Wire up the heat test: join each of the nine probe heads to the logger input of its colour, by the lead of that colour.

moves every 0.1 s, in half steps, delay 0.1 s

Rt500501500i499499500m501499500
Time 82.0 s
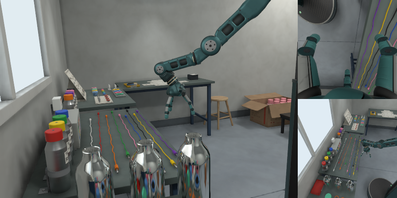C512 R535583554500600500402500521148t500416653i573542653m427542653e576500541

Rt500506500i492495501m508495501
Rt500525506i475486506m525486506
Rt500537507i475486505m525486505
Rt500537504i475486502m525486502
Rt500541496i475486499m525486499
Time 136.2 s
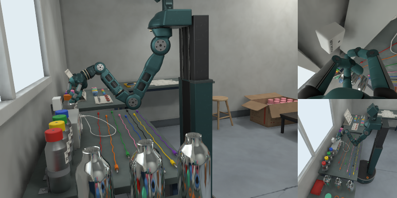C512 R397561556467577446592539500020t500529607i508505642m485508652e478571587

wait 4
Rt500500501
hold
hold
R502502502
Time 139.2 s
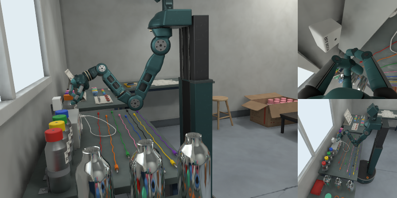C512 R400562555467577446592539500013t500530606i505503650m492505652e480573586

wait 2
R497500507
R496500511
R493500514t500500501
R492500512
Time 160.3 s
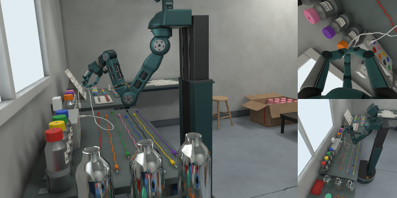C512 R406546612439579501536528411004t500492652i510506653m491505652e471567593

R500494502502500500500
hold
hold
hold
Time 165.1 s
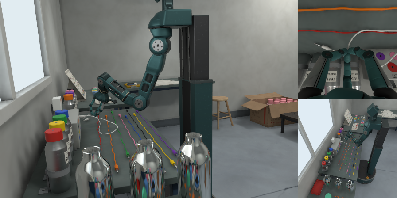C512 R412597620454588489476475406003t500492652i510506652m491505652e489576594

R501532487
R501524494
R499514496
hold
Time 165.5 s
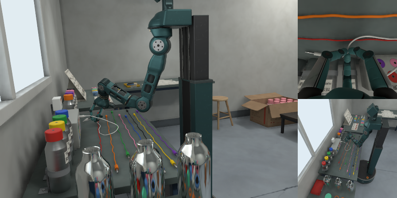C512 R412605617454588489476475406003t500492652i510506652m491505652e493577592

hold
hold
hold
R512500499500498500500
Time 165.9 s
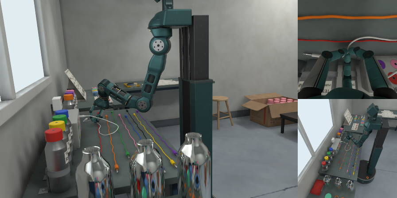C512 R412605617454588489476475406003t500492652i510506652m491505652e493577592

R529498500502496500500
R545498498502494502500
R553498499504492501500
R557498500504492501500
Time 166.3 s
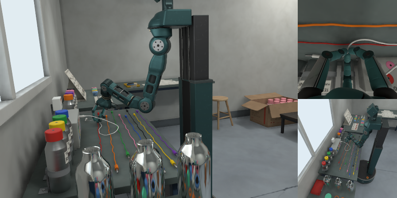C512 R419605616454588488479477405003t500492652i510506652m491505652e500580590

R553498499504492501500
R544500496502494502500
R534502499502496500500
R520502500
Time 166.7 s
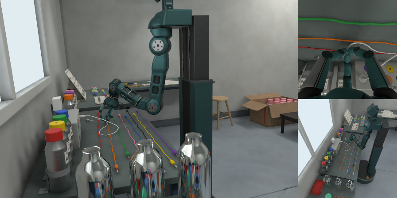C512 R429605616454588488484479404003t500492652i510506652m491505652e510581588

R508502500
R502502500
hold
hold
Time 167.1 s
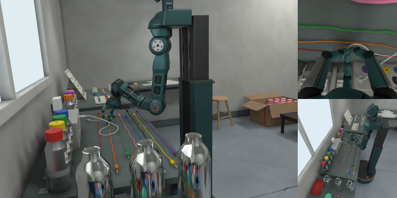C512 R431605616454588489484479403003t500492652i510506652m491505652e511581588

hold
hold
hold
Rt500493500i505503499m494504500
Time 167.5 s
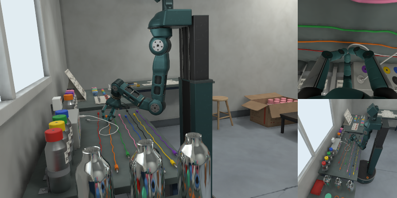C512 R431605616454588489484479403003t500492652i510506652m491505652e511581588

Rt500485500i510506500m489506500
Rm489506501
hold
hold
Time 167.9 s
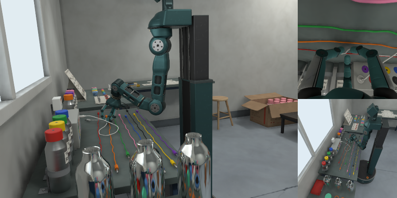C512 R431605616454588489484479403026t500478652i518511652m482511652e511581588

hold
hold
hold
hold
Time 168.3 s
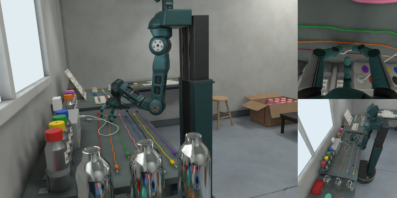C512 R431605616454588489484479403029t500477652i520511652m480512653e511581588

hold
R500478500
R500456500
R500446500
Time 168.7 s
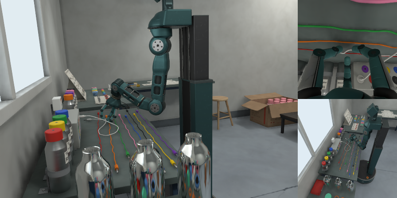C512 R431602616454588489484479403029t500477652i520512652m480512653e508581589

R500452500
R500470500500498500500
hold
hold
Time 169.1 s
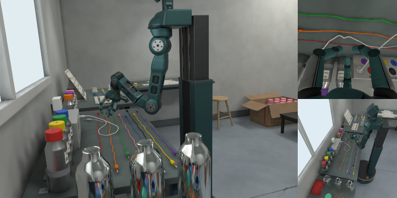C512 R431594616454588488485480403030t500477652i520512652m480512653e504580590

hold
Rt500521497i502501500m498501500
Rt500529486
Rt500534475
Rt500531469
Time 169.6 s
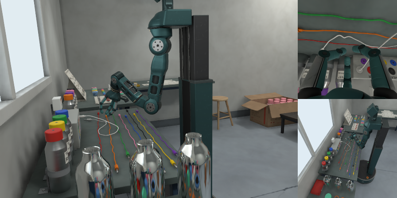C512 R431594616454588488485480403017t500500644i521512652m478512653e504580590

Rt500523474
Rt500515482
Rt500505487
hold
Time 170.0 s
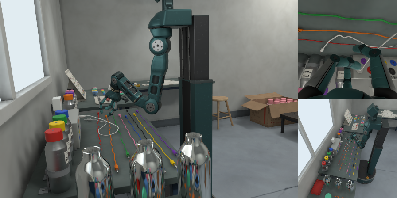C512 R431594616454588488485480403036t500529613i522513653m478513653e504580590

Rt500500494
Rt500499496
hold
hold
R495478503501500504500
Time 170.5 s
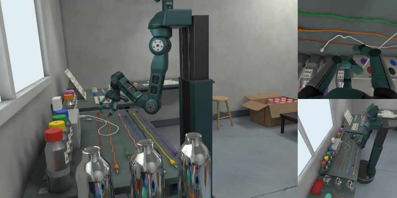C512 R431594616454588488485480403036t500529604i522513653m478513653e504580590

R490454508502500510500
R481428516504502520500t500501500
R474412522504508530500t500501501
R469404527500520545500
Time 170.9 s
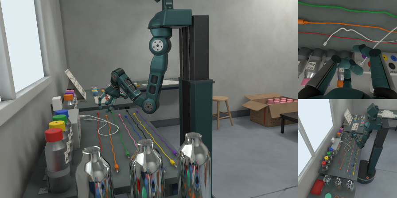C512 R428582618445583491486480403036t500529604i522513653m478513653e499579592

R465406528490532556500t500500502
R468428521476540557500t500500502
R473454516465544555500
R479474515460546550500
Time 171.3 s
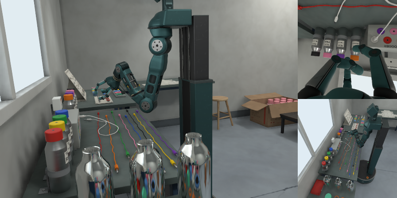C512 R421564624417556501473462411037t500529606i522513653m478513653e501579593

R481484514455548547500
R485490516450546544500
R487494517450546544500
R489496517450546542500
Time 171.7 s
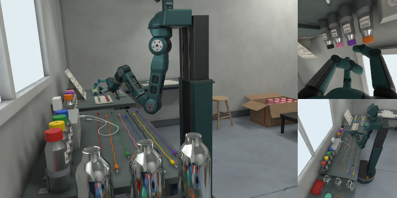C512 R417560628406528519467427441037t500529607i522513653m478513653e507581590

R491496514448544542500
R490496512445542541500
R490496510443540541500
R490498508441540540500
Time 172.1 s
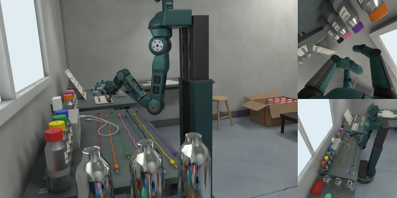C512 R414559631410510542481403483037t500529607i522513653m478513653e509581589

R490500508441538540500
R489500506441536538500
R489504505438536536500
R489506505438536536500
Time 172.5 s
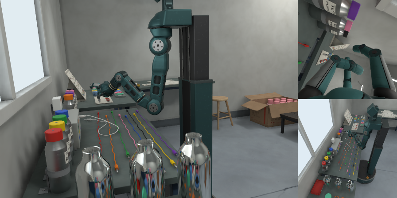C512 R413559633420507560508403522037t500529607i522513653m478513653e508581589

R489510505438536534500
R491512504437536532500
R493516506435536533500
R493518506435536533500
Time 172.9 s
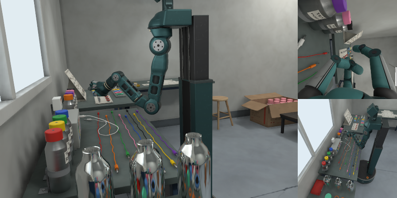C512 R411562634437521575546432557037t500529607i522513653m478513653e503580589

R493520508435536531500
R491522506435536529500
R491524506434536527500
R491528506434536527500
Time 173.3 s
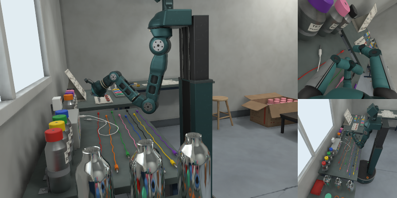C512 R409566636449541575571470564037t500529607i522513653m478513653e500579591

R491530506434536527500
R491536504433536523500
R491540504431536521500
R491544506431536521500
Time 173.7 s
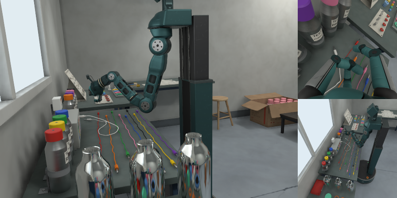C512 R407574637458569559589518542037t500529607i522513653m478513653e496578594

R491548506432538519500
R493554506434536517500
R493558506436534514500
R491564506443530512500
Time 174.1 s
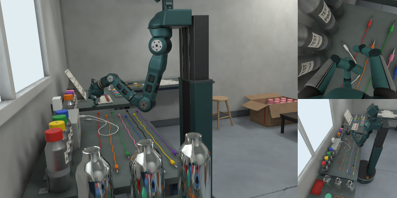C512 R406586637459586531590543502037t500529607i522513653m478513653e497578596

R490564508457526509500
R493554506475516506500
R497538503488508503500
R498520500
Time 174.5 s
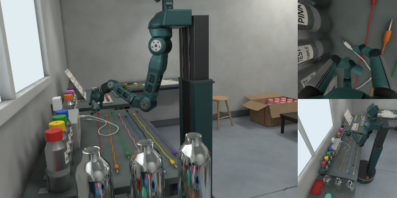C512 R404598638457589513586545475037t500529607i522513653m478513653e498578597

R498508498
hold
hold
hold
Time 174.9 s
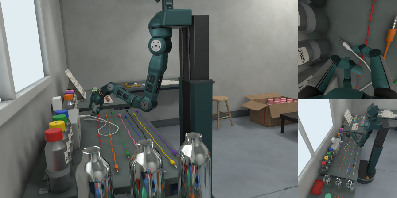C512 R403600638457589513585545474037t500529607i522513653m478513653e498578597

R500496500
R500484500e500484500
R500468500e500468500
R500454502e500458500
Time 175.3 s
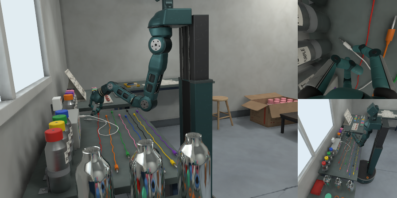C512 R403596638457589513585545474037t500529607i522513653m478513653e498575597

R502446500e497456503
R500450500e498456500
R500456500e500458500
R500460500e500458500
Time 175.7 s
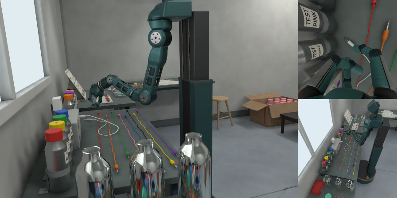C512 R403586638457589513585545474037t500529607i522513653m478513653e498566597

R500458500e500458500
R500460500e500458500
R500462500e502458500
R500470500e504458499
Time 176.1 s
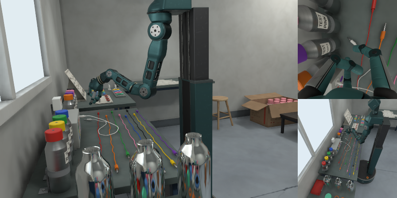C512 R403577638457589513585545474037t500529607i522513653m478513653e498557597

R500484500e504472499
hold
hold
hold
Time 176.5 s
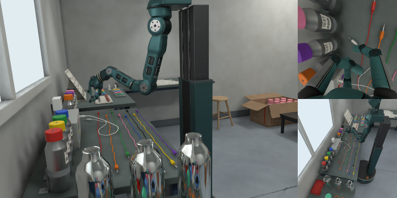C512 R403575638457589513585545474037t500529607i522513653m478513653e498553597

hold
R504516501497502503500
R508538500491506504500
R513562501487508505500
